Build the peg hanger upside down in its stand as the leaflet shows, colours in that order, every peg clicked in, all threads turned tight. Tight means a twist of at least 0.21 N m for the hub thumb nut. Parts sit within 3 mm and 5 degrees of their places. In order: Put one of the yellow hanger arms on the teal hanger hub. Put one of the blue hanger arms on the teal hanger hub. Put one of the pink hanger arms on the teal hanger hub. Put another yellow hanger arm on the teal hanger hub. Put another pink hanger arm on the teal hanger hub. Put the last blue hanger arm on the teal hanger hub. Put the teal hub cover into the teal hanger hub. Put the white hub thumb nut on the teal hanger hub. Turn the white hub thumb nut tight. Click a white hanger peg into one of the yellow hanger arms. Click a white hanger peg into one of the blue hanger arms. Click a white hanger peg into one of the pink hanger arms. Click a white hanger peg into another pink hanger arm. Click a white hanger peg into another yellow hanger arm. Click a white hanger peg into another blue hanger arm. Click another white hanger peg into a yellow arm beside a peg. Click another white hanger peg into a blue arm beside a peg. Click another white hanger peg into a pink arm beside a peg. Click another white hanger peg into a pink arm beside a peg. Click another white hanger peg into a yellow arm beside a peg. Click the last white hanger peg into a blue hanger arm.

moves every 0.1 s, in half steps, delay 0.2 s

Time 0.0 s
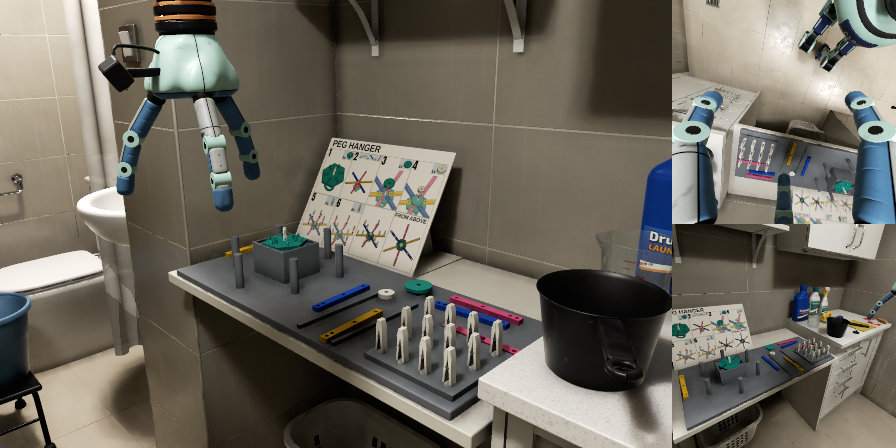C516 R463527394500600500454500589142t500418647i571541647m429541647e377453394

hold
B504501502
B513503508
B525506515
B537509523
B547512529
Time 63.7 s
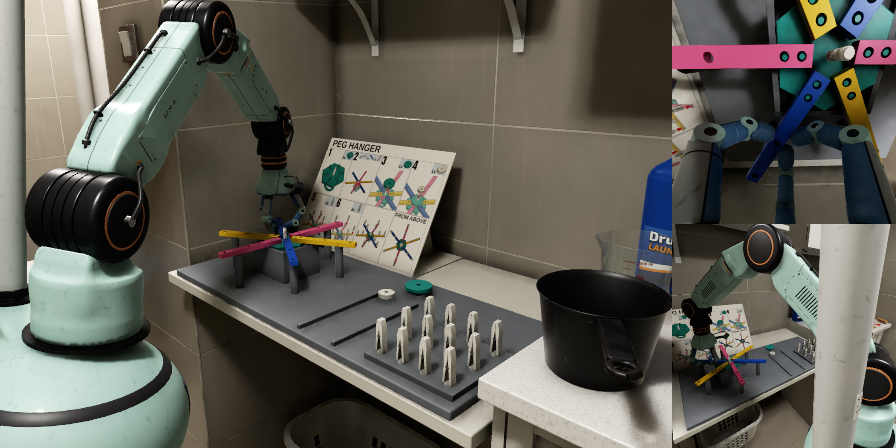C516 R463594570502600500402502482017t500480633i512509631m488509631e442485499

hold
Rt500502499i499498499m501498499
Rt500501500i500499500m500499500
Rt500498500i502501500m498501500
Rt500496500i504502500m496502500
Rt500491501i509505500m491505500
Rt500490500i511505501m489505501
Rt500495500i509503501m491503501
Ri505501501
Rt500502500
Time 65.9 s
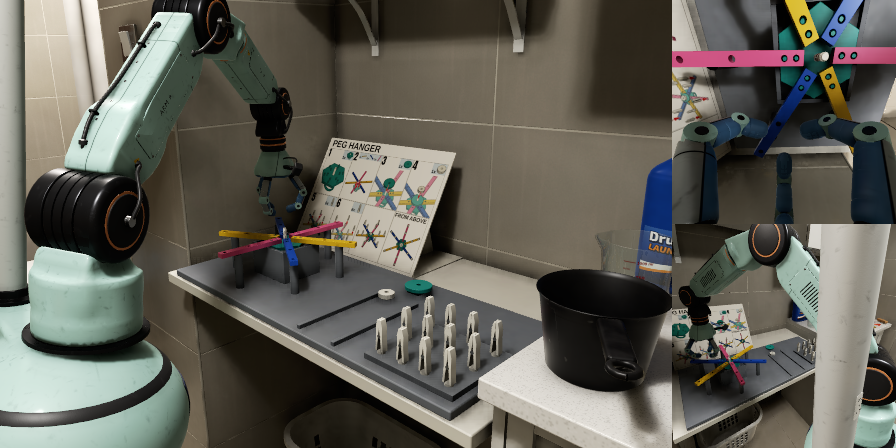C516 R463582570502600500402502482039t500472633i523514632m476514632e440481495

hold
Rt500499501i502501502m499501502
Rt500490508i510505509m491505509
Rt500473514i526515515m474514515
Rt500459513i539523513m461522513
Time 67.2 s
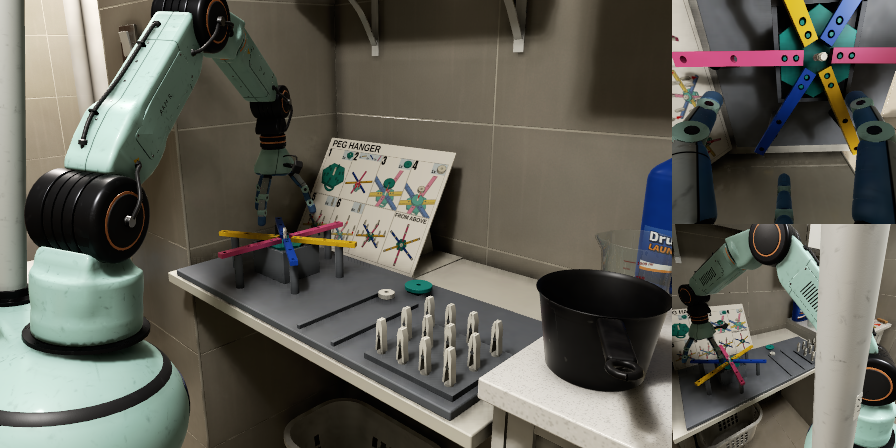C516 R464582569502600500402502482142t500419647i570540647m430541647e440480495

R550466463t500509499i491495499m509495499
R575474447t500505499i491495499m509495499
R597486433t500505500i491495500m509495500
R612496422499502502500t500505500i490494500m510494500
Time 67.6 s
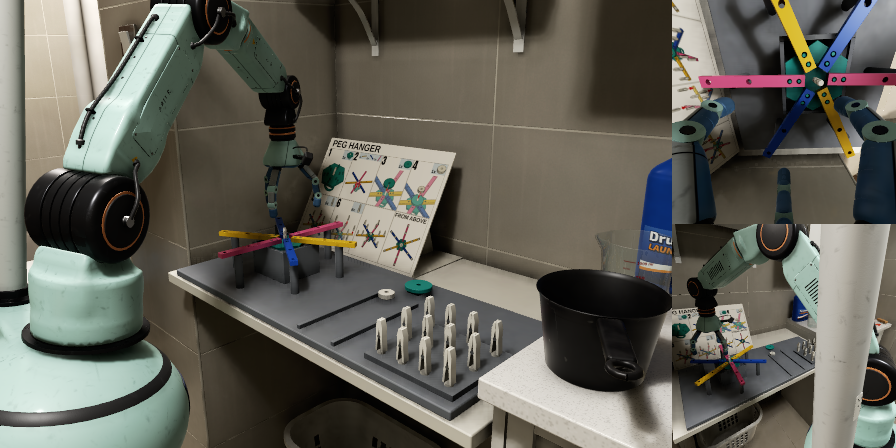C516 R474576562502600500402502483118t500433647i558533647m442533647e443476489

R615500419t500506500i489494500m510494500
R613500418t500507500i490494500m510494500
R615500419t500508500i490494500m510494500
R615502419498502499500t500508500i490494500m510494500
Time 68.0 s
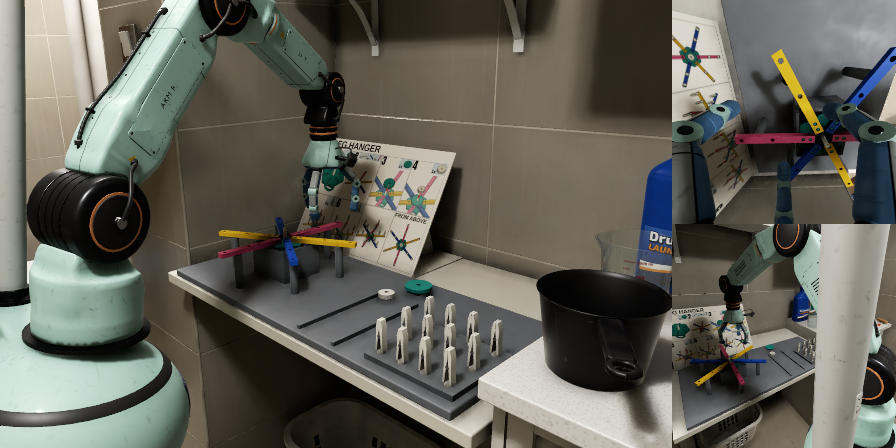C516 R499575544500600500401500483095t500440647i546526647m454527647e452475481

R616516417t500508500i490494500m510494500
R614536421500502500500t500508500i490495500m510494500
R606562426t500509500i495498500m505498500
R592582434t500512500i496498500m505498500
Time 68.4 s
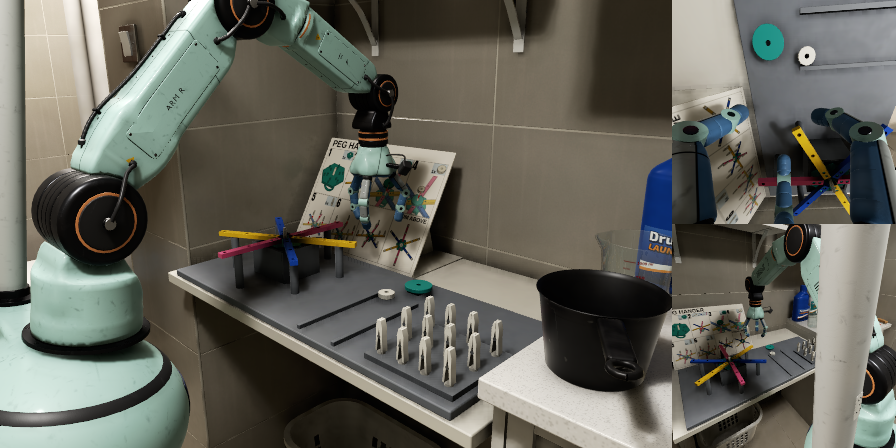C516 R523579526499600500401499485071t500450647i535520647m465520647e464479476

R564582453t500512500
R540570472t500501500i496497499m505497499
R519548488t500504499i491495498m508495498
R505530498i498499500m502499500
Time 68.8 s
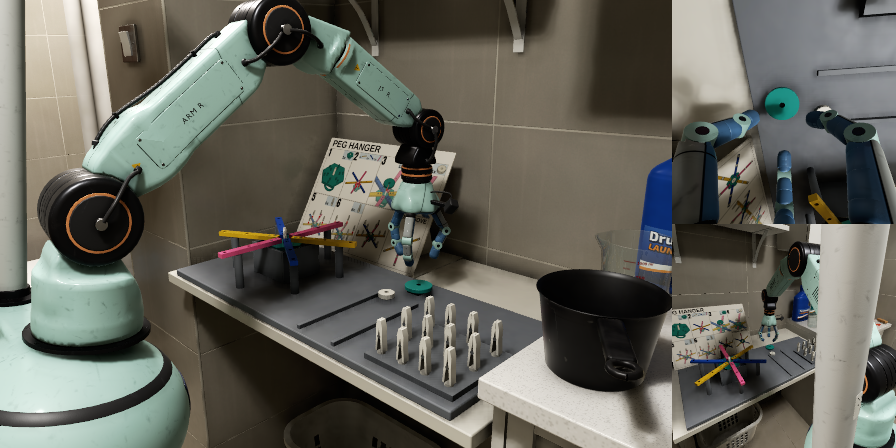C516 R539595516499600500401499485057t500462647i531518647m470518647e476489475

R498514499t500507499i496498499m504497499
Rt500502501i504502501m496502501
Rt500501501
Ri504502501
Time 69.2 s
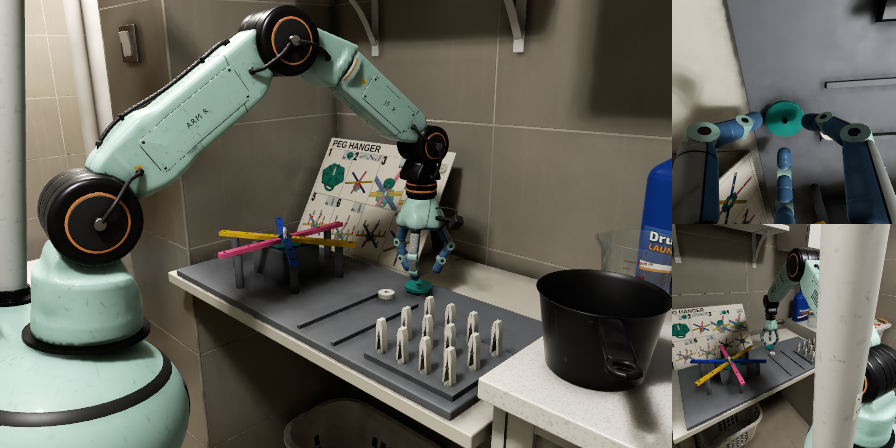C516 R539599515500600500401500485048t500465646i527515646m474515646e477491476

hold
hold
R500512500500502500500
R499524497
R499528497
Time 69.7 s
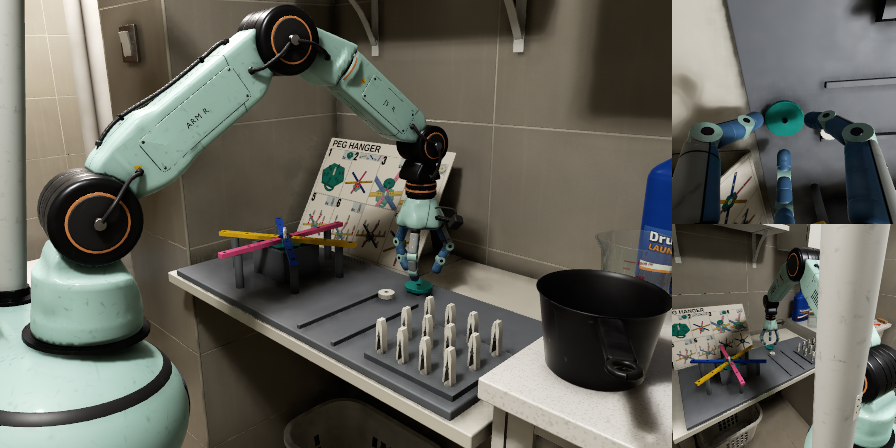C516 R539599515500600500401500485053t500465647i530517647m470517647e477491476

R501522498
R498514499
R500506500
R500502500
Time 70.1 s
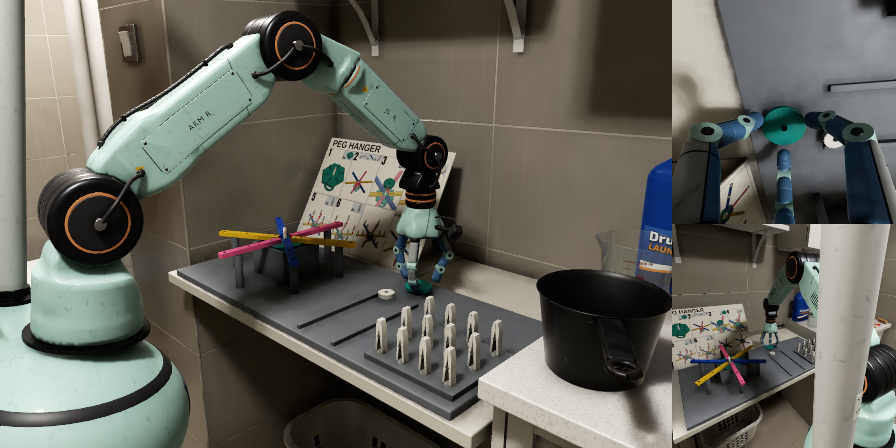C516 R539605515500600500401500486054t500465647i530517647m470517647e478493477

hold
hold
Rt500507500i495497500m505497500
Rt500513500i489494500m510494500
Rt500513500m510494500
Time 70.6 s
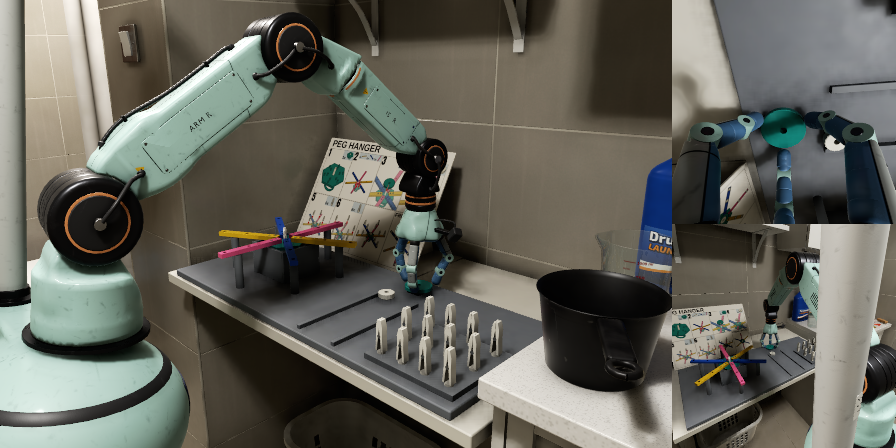C516 R539605515500600500401500486053t500465647i530517647m470517647e479493477

Rt500506500i495497500m505497500
Rt500503498i495497497m506497497
Rt500506496i490495495m510494495
R500502500t500507496i489494495m511494495
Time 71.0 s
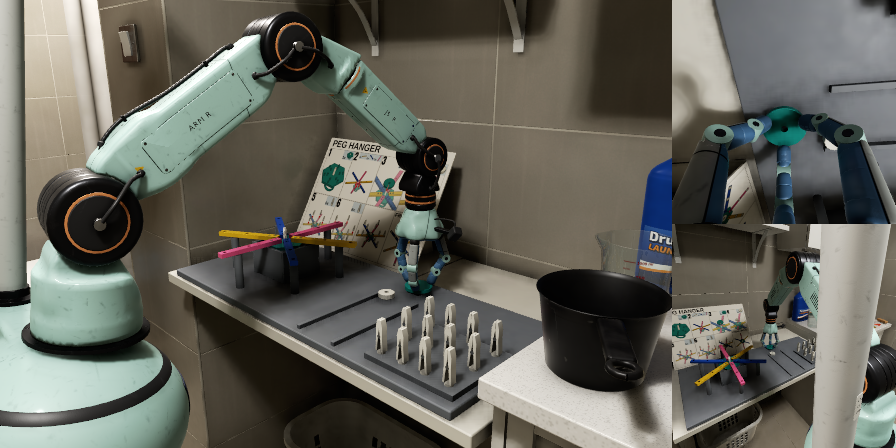C516 R539604515500600500401500486038t500475648i524514648m475514648e478493477

R500494500
R499484502
R487472506500498500500
R469458514500496500500
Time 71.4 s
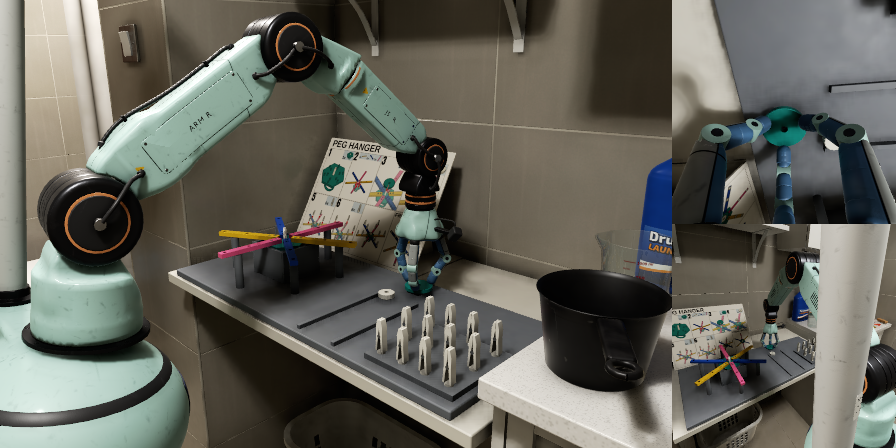C516 R539604515500600500401500486038t500475646i524514647m475514647e478492477

R441428527500492500500
R413402540499488502500
R390396551499484502500
R376406559500482500500
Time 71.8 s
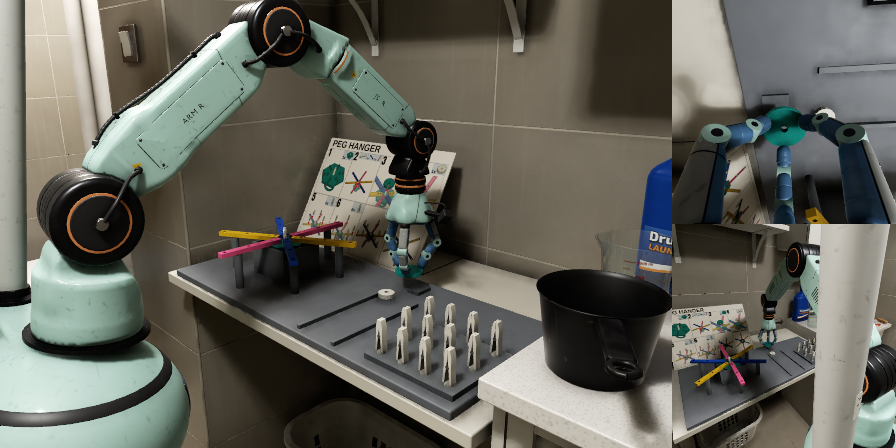C516 R530592519500600500402500481038t500475646i524514647m475514647e468481475

R374438558499482502500
R372468559499482502500
R371488561499480502500
R374498560499482502500
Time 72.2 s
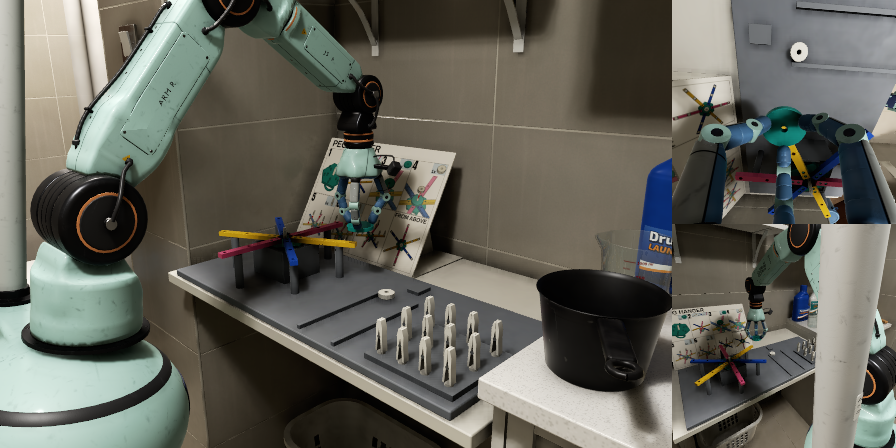C516 R503575531501600500405501468038t500475646i524514647m475514647e451470474

R384502555499484502500
R402504547499486502500
R431516532501490503500
R456528520501494503500
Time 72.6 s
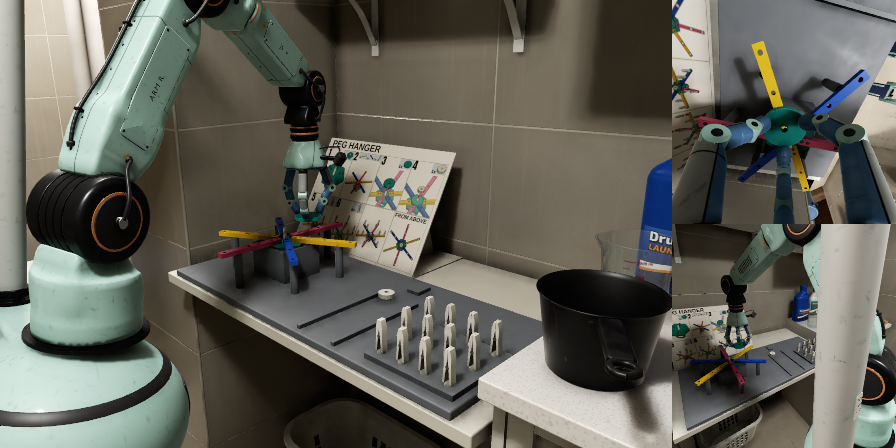C516 R477574544501600499410500456038t500475646i524514647m475514647e442468478

R479526510
R495518502
R500510500
hold
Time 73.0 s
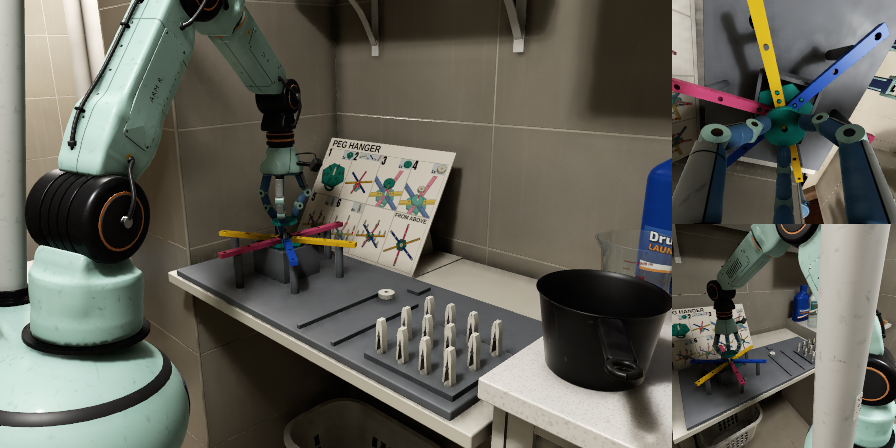C516 R469579548500600499412500453038t500475646i524514647m475514647e441470481

hold
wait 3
R499502502
R499506504
R499508502
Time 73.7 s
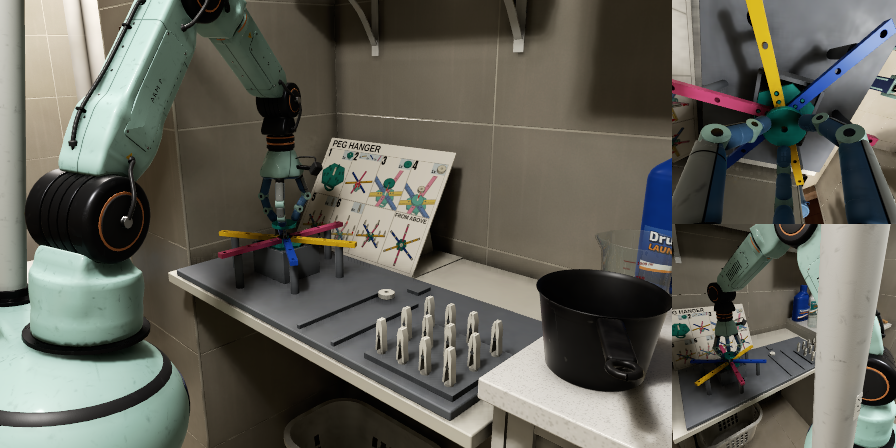C516 R469580548500600500412500453038t500475646i524514647m475514647e441470481

R500510500
R500510500
R500510500
R500510500
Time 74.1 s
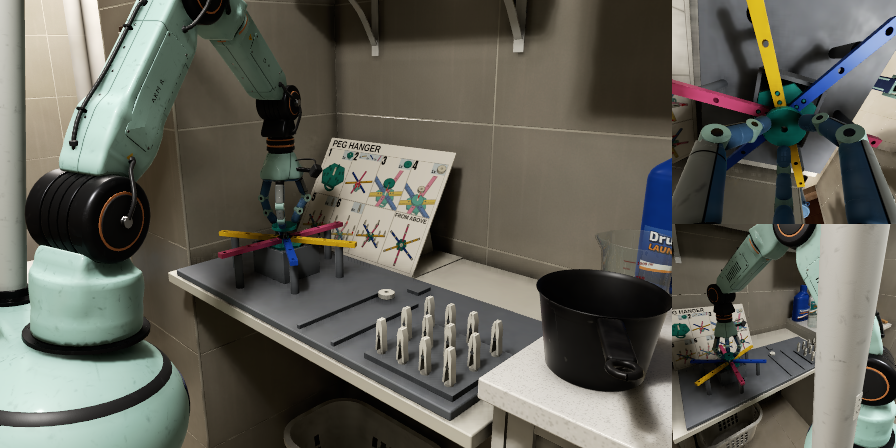C516 R469582548500600500412500453038t500475646i524514647m475514647e442471482

R500510500
R500510500
R500510500
R500510500
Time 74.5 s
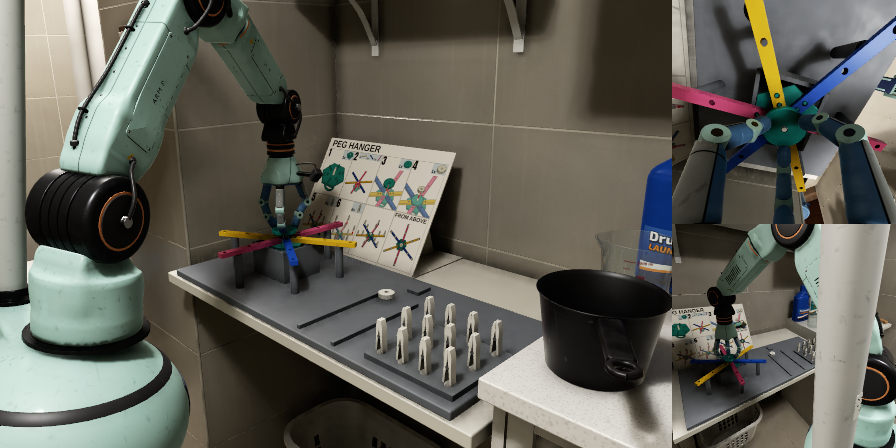C516 R469584548500600500412499453038t500475646i524514647m475514647e442471483

R500510500
R500510500
R500508500t500505498i492496497m508496497
R500500500t500506498i491495497m510495497
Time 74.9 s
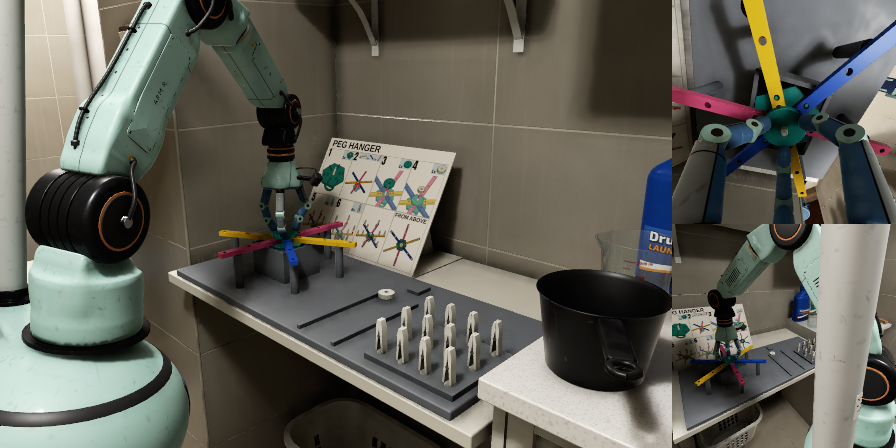C516 R469586548500600500412500453038t500475646i524513647m475514647e442472484

hold
hold
Rm509495496
hold
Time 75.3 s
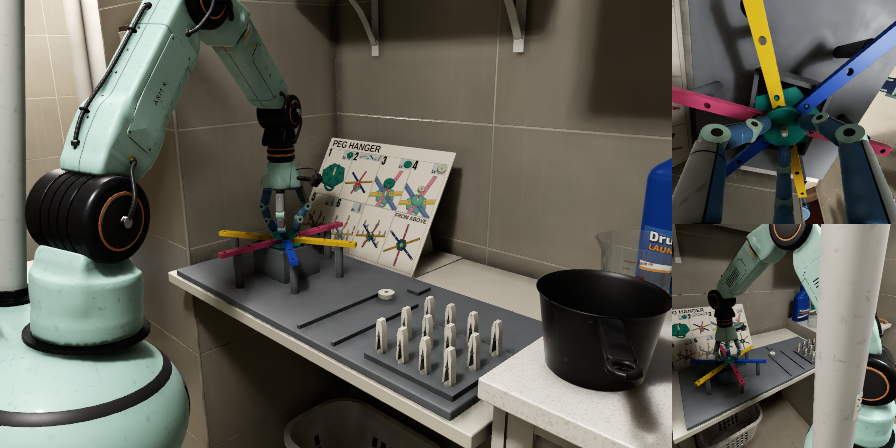C516 R469586548500600500412499453038t500474646i524513647m476514647e442472484

hold
Ri491496497
Rt500502499i495498498m505498498
Rt500497500i500501499m500500499
Rt500495500i502502500m498501500
Rm498502500
Rt500496500
Rt500499500m499501500
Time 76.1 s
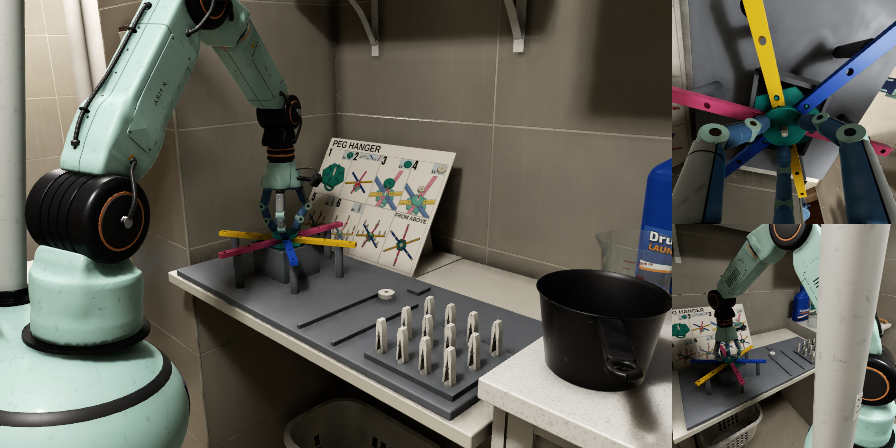C516 R469586548500600500412500453041t500471646i525514646m475514646e442472484

hold
R500496500
R500488500
R500482500
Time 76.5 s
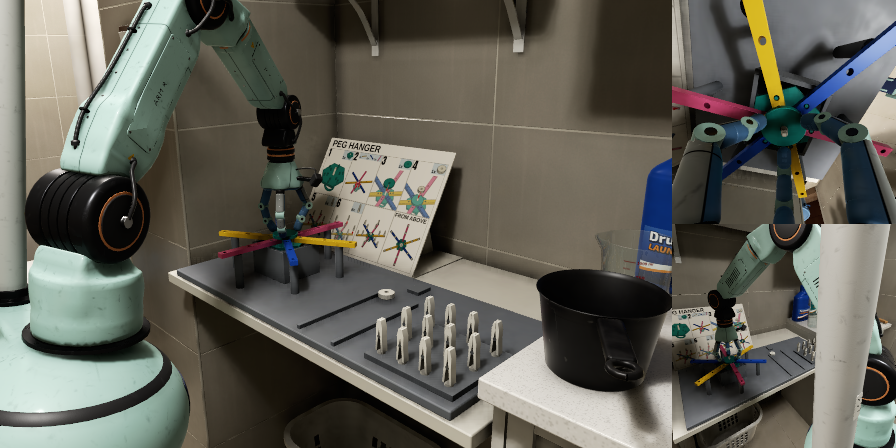C516 R469586548500600500412500453045t500469646i526515647m474515646e442472483

R500476500
R505472498
R514468490500502500500
R530472477500504500500
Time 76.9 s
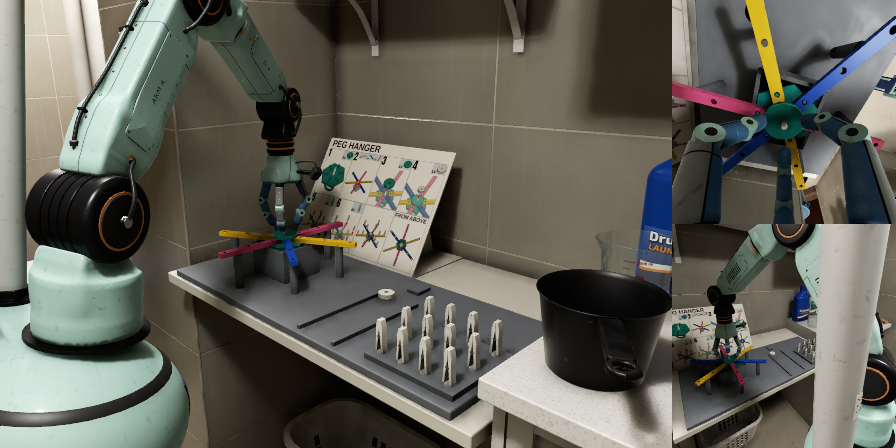C516 R469581548500600500412500453045t500469646i526515647m474515646e442470481

R551482461500506500500
R569492446498508499500
R587496436498512499500
R597500427500512500500
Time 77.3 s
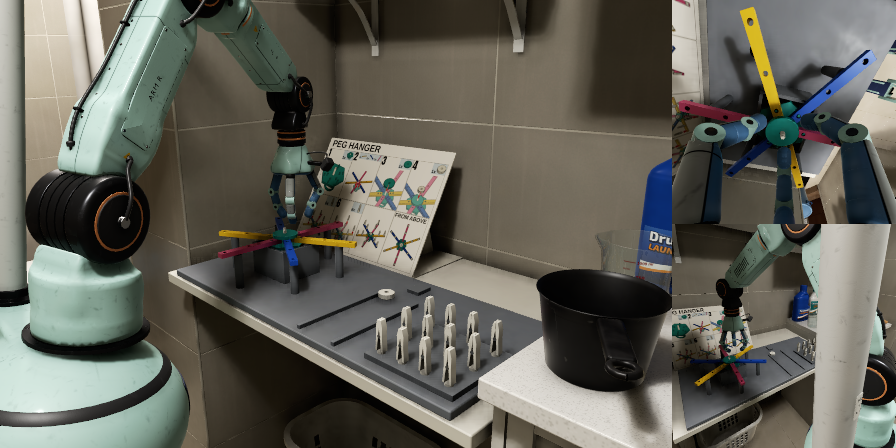C516 R480576540500600500410500457045t500469646i526515647m474515646e444468476

R601502422500512500500
R601510422498514499500
R603530423499514497500
R594554430499512497500
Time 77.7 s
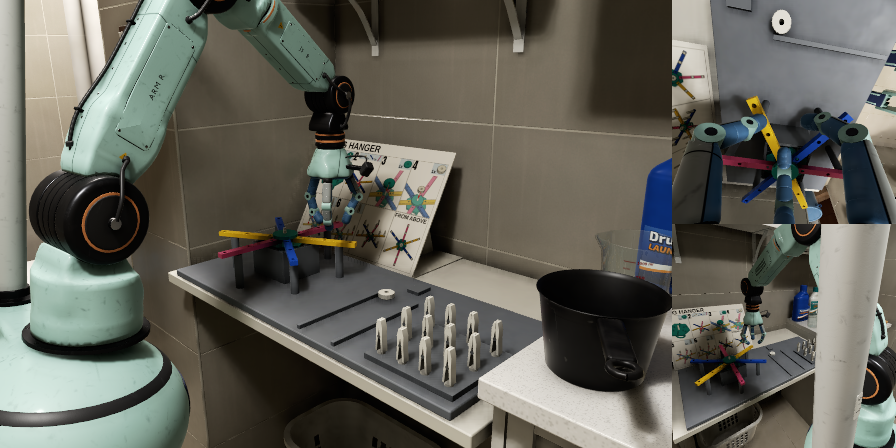C516 R501577523499600500406499466045t500469646i526515647m474515646e451468470

R581578440499510497500
R561586454501508498500
R541578468
R521558482499502497500
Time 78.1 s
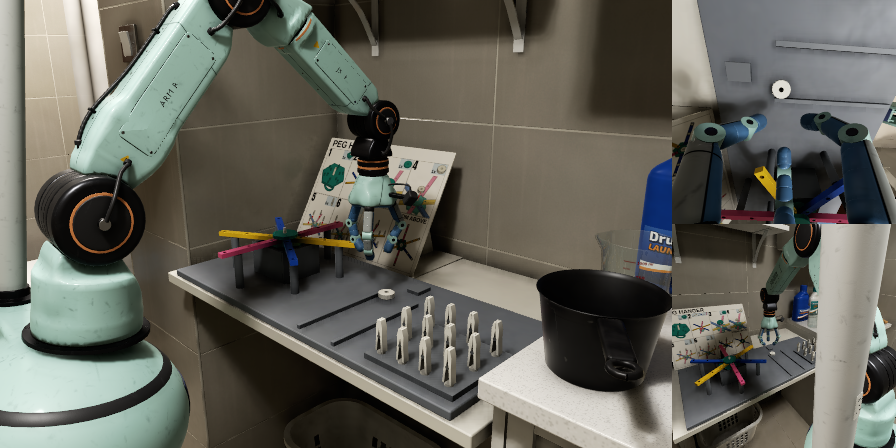C516 R519592510499600500404499474045t500469646i526515647m474515646e464476471

R507538494
R500520500
R500508500
R500502500
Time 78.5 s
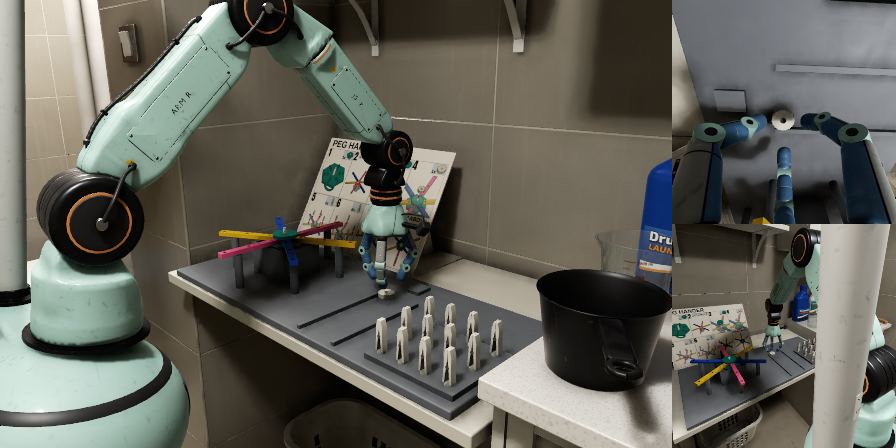C516 R522601508500600500403500474045t500469646i526515647m474515646e468480473

hold
hold
hold
R500514500i498499500m501499500
R497528501t500504499i494497498m505497498
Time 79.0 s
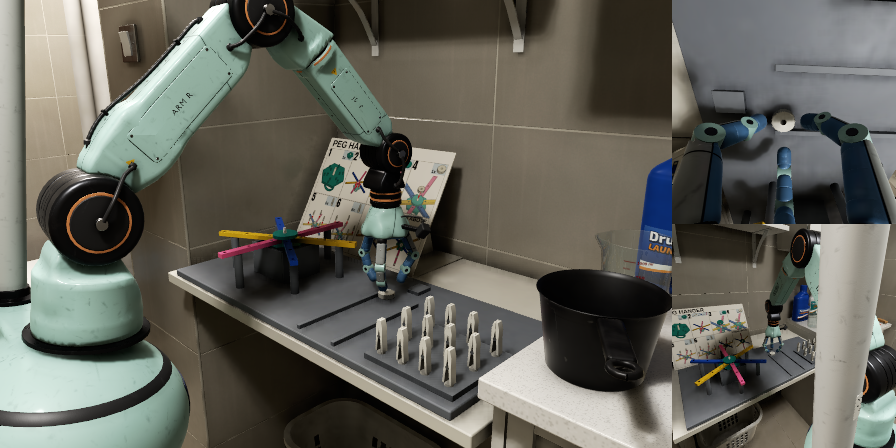C516 R522601508500600500403500474045t500469646i526515647m474515646e468480473

R497530501t500504500i497499500m503498500
R500526500t500502500i497498499m503498499
R500516500t500504499i494497498m506497498
Rt500501500i499499500m501500500
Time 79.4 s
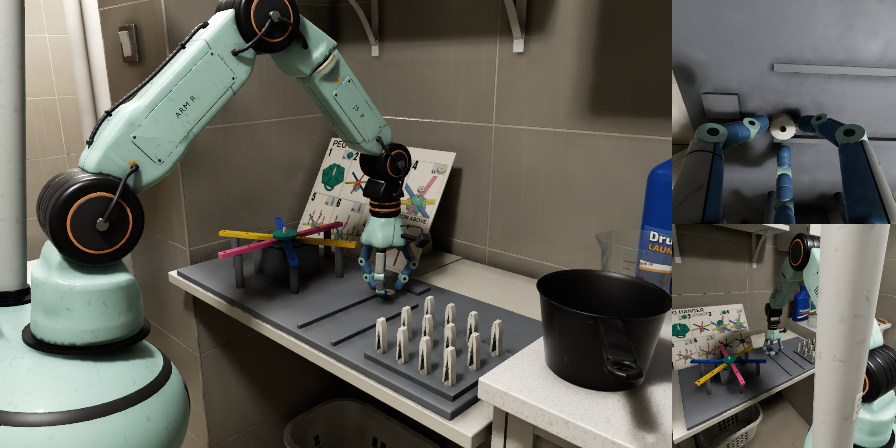C516 R522607508500600499403500474037t500473646i523513646m477513646e470483474

Rt500503499i496498499m504497499
R503504499t500505499i494496498m508495498
Rt500506498i493496497
hold
